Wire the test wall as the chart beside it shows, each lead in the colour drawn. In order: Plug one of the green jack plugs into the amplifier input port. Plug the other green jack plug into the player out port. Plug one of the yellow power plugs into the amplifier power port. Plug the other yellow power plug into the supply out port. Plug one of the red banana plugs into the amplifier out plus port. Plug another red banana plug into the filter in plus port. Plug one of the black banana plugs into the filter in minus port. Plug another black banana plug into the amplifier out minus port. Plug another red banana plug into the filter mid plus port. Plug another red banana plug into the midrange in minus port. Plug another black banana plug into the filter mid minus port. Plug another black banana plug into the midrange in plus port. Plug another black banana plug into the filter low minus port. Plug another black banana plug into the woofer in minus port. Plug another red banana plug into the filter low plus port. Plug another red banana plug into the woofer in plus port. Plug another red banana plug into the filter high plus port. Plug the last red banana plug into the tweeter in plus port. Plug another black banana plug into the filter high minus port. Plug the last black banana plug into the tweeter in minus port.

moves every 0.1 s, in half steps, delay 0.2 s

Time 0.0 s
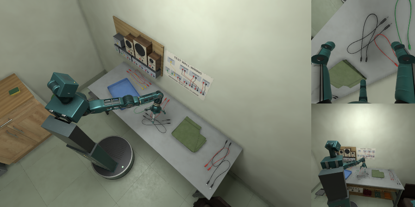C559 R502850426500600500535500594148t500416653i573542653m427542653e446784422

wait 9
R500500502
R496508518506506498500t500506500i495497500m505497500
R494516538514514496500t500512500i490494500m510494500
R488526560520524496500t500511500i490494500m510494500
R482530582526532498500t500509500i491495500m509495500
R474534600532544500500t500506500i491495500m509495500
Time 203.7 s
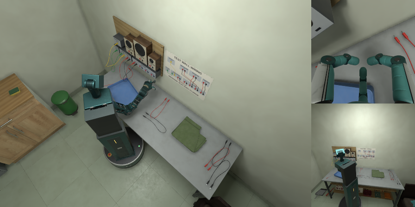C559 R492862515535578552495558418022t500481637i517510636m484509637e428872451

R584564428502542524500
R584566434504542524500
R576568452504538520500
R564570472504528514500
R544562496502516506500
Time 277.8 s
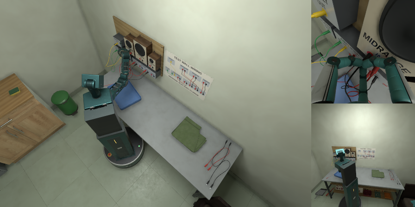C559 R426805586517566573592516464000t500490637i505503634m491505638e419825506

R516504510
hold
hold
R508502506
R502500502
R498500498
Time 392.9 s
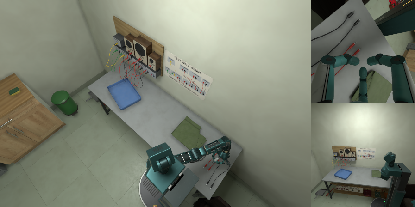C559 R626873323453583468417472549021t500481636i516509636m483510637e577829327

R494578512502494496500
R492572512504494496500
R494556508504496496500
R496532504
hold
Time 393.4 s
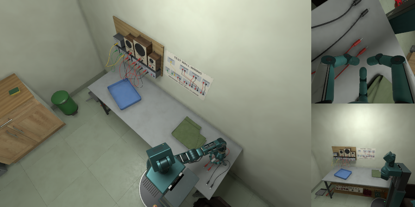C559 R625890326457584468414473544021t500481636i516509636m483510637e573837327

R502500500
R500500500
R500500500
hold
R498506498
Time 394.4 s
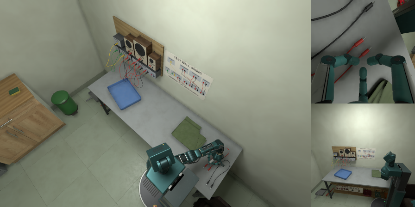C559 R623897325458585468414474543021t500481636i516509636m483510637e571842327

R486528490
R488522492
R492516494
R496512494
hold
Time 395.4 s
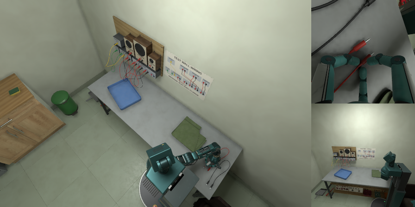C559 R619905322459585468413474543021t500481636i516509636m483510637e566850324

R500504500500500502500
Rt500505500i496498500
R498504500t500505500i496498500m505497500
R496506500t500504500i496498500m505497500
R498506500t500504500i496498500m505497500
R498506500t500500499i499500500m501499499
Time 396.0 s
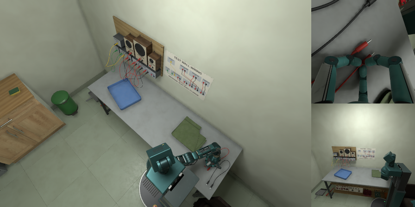C559 R619905322458585468413474543009t500487637i511507636m490506637e566850324

Rt500504497i495497496m506497495
Ri495497497
hold
Rt500505497m507496495
Ri496498499
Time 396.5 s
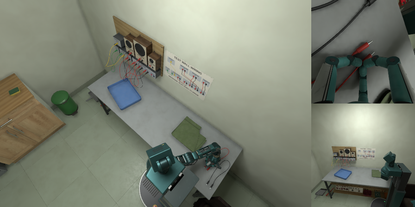C559 R619905322458585468413474543005t500488636i508505634m491505637e566850324

Rt500506496i496498498m508495494
R496494500
R496472500t500506496i496498498m509495493
R500446502502502498500t500507496m510494493
R502424504504506492500t500507495i495497497m511494492
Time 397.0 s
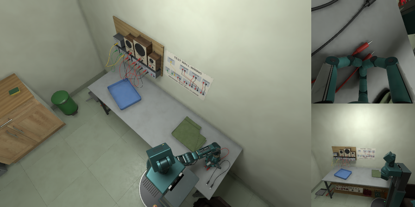C559 R619905322458585468414474543002t500489636i506503633m491505637e566850324

R502424508512516480500t500508495i494497496m512493491
R504440516522528466500t500509494m512493490
R504456520528536456500i493496495m513492490
R502462520530538454500t500510493i492496494m514492488
R502464520532538454500i492495494m515492488
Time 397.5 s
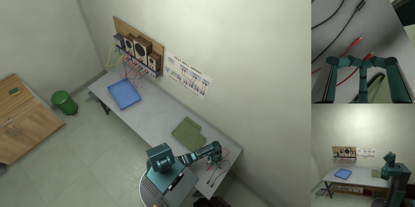C559 R620888325472595484417485553001t500489637i505503633m491505637e564853322

R502460520536538456500t500511492i491495493m515491487
R504458522536540458500m516491487
R504454522538540458500t500512491i490494492m517490486
R508450524540540460500i489494491m517490485
R512446526542540464500t500513490m518490484
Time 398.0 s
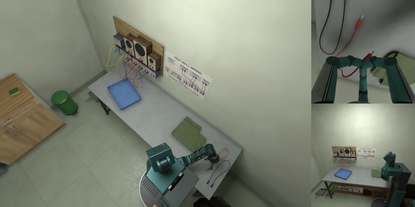C559 R622877332514597518437495577001t500489637i505503633m491505638e556863318

R516444528544542466500t500514490i488493490m519489483
R520442528546540468500t500514489i488493489
R522440528548538472500i487493489m520488482
R524438526552538474500
R522436522554536476500
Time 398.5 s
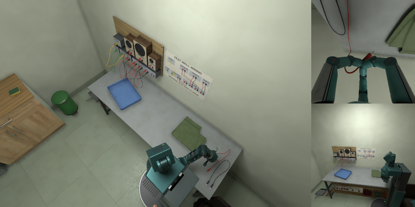C559 R627862339554574540465477591001t500490637i504503634m491505638e551867318

R520434518558534478500
R518434514560530482500
R516430512562530484500
R514428508562528484500
R512426504562528486500
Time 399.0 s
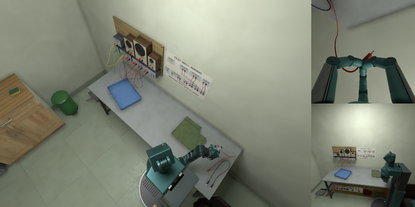C559 R633843345580537548484437576000t500490637i504503634m491505638e551867318

R512424500564526488500
R512420498564526490500
R510416494564526492500
R508412492566524494500
R506432494552516496500
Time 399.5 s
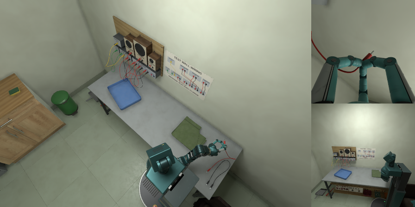C559 R637822345593502537490406533000t500490637i504503634m491505638e554864319

R502468496526508498500t500516488i486492487m521488480
R500492498506502498500t500515488m521488481
Ri487492488m520488481
hold
hold
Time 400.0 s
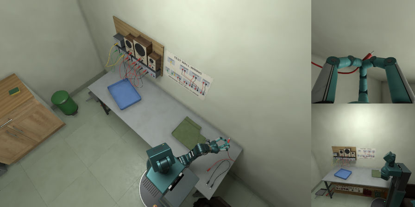C559 R638810344596490526489401505000t500490637i504503634m491505638e558860321

hold
R502500498
hold
R500500498
hold
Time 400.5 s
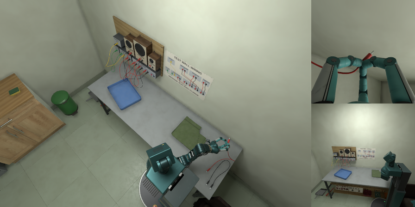C559 R638810343596490526489401505000t500490637i504503634m491505638e558860321

hold
R502460494528508498500
R504418486556518496500
R504396482566518496500t500516488i486492487m521488480
R504390478566514496500t500515488i487492488m520488481
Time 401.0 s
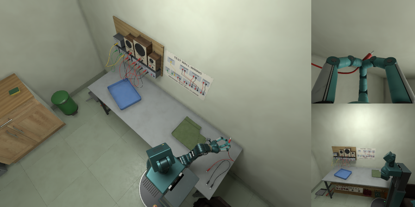C559 R638805342597486520488401492000t500490637i504503634m491505638e560859321

R504382472566510496500
R504376472562506496500
R502374474556502496500
R500374476550500496500
R498372484544496498500
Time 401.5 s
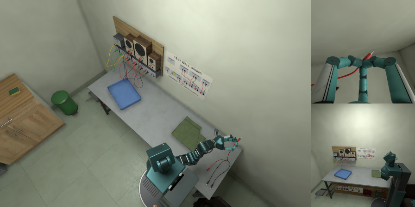C559 R640774335598478499482422440000t500490637i504503634m491505638e573841323

R496372492538492502500
R490372508534488506500t500517486i485491485m522487478
R484378526532482510500t500516487i486492486m521488479
R474398556528468518500t500518486i484491484m523486477
R466426582526456526500t500519484i482490482m525485474
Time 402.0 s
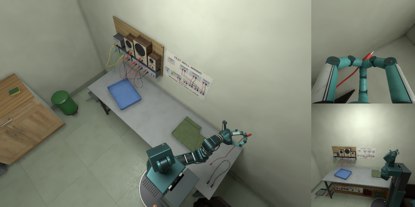C559 R639740334598482497488449415000t500490637i504503634m491505638e584811322

R460460600520450534500t500520483i481489480m526485472
R456490608514448538500
R456508606508452538500
R460514598504460536500
R466514584502468534500
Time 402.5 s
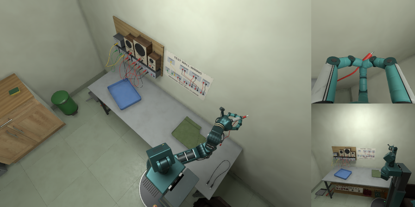C559 R628728358594508534535470411000t500490637i504502634m491505638e583785323

R470512570502474530500
R478508556502482524500
R484504542500488516500t500517486i484491485m523487478
R492504524500494510500t500515488i487492488m521488481
hold
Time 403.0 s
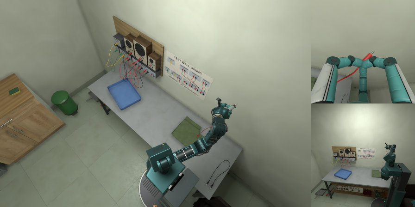C559 R620731378578530555561485422000t500490637i504502634m491505638e579777329

hold
hold
hold
hold
B501500500
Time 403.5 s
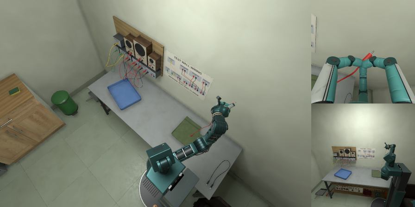C559 R620732380576532556563487423000t500490638i504502634m491505638e578776331

B507500500
B517500500
B528500500
B537500500
B545500500
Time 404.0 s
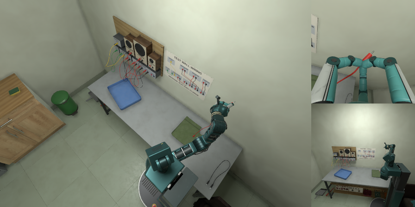C559 R617732382576532557563487423000t500490638i504502634m491505638e576776333

B553500500
B559500500
B564500500
B567500500
B569500499
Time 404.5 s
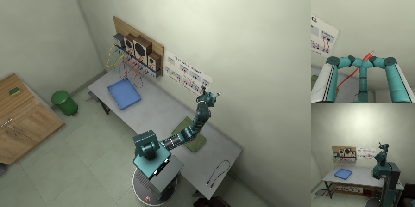C559 R597732402576532556563487423000t500490638i504502634m491505638e558776350

B571500499
B570500500
B567500500
B563500500
B558500500
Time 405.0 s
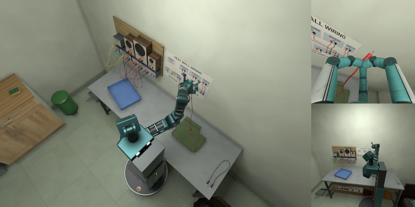C559 R570732428576532556563487423000t500490638i504502634m491505638e531776376

B552500500
B545500500
B537500500
B527500500
B517500500
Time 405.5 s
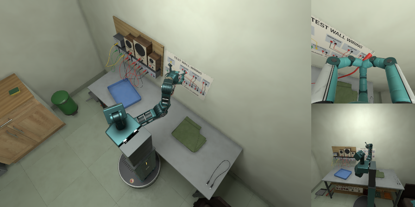C559 R550732448576532556562487423000t500490638i504502634m491505638e510776396

B508500500
hold
hold
hold
hold
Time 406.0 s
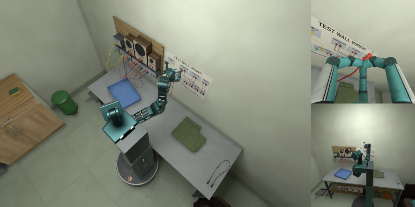C559 R546732452576532556562487423000t500490638i504502634m491505638e504776402

hold
hold
hold
hold
hold
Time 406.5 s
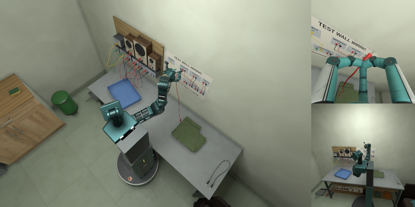C559 R546732452576532556563487423000t500490638i504502634m491505638e504776402

hold
hold
hold
hold
hold
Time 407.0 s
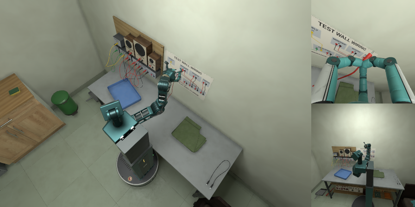C559 R546732452576532556563487423000t500490638i504502634m491505638e504776402

hold
hold
hold
hold
hold
